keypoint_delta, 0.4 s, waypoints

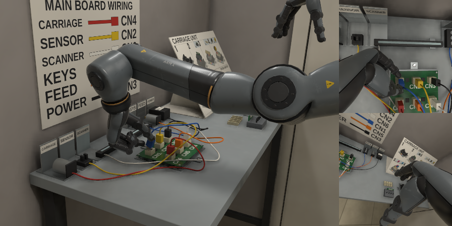R 326 69 875, 0 100 0, -65 0 76, 96, tips 17 -13 122, 29 106 124, 6 107 125, -18 107 121. L -58 332 785, 72 61 34, 67 -73 -10, 9, tips 14 -25 125, 24 -57 125, 6 -44 70, -13 -40 62. Base. Camera 378, 1 31 95, 100 -3 0

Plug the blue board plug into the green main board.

R499501501500499500500500500 L496510501502495500516483498t501492499i500500500m500500499r500500500 B500500500
